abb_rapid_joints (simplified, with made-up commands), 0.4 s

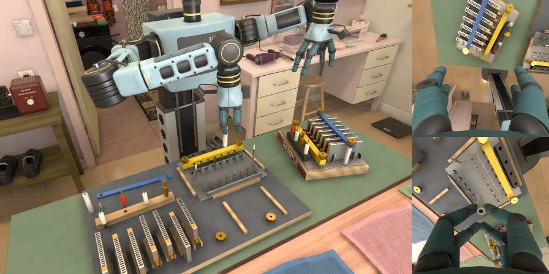R joints 91 40 -77 109 -86 99 109, 442 -110 196, 5 6 -100, -77 64 0, 7, tips 19 -11 131, 19 13 131, -19 5 128, -19 -6 128. L joints 116 60 -87 110 -69 109 -36, 407 246 292, 0 0 -100, 0 -100 0, 112, tips 19 66 131, 19 -66 131, -19 -66 131, -19 66 131. Torso joints 728. Base. Camera 964 -510 607, -71 43 -56, 53 85 -3
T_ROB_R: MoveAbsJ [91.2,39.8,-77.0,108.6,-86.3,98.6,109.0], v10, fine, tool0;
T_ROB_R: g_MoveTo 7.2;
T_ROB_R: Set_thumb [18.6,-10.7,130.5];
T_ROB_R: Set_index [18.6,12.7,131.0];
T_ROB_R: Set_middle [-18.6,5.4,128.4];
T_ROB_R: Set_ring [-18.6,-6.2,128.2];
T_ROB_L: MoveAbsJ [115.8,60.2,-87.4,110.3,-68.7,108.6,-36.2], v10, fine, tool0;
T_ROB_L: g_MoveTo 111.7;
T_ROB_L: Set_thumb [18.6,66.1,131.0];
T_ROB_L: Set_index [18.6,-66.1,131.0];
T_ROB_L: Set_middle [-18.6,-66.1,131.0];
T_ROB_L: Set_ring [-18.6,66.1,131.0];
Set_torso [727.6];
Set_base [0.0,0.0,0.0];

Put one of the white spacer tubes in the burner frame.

T_ROB_R: MoveAbsJ [92.1,20.9,-79.3,94.0,-89.4,96.7,113.0], v300, fine, tool0;
T_ROB_R: g_MoveTo 0.0;
T_ROB_R: Set_thumb [18.6,-0.7,126.2];
T_ROB_R: Set_index [18.6,-4.3,123.4];
T_ROB_R: Set_middle [-18.6,-3.2,124.3];
T_ROB_R: Set_ring [-18.6,2.7,124.1];
T_ROB_L: MoveAbsJ [115.8,60.2,-87.4,110.3,-68.6,108.5,-36.1], v10, fine, tool0;
